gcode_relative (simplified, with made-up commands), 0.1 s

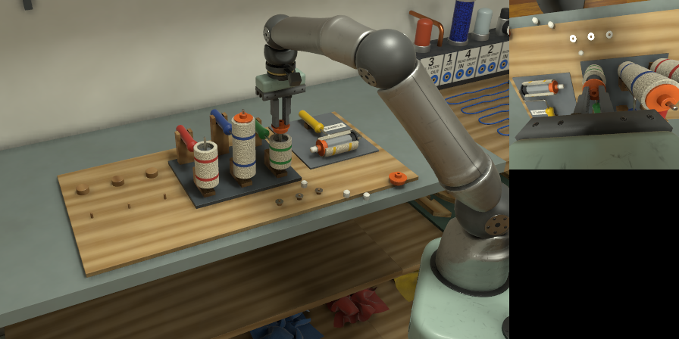R 524 -178 182, -1 -1 -100, 71 70 -1, 16. Base. Camera 144 995 825, 30 -79 -54, -94 -35 -1

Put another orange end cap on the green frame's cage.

G91 G1 X0.0 Y-0.1 Z-6.1 A0.0 B0.0 C0.0 S9.6
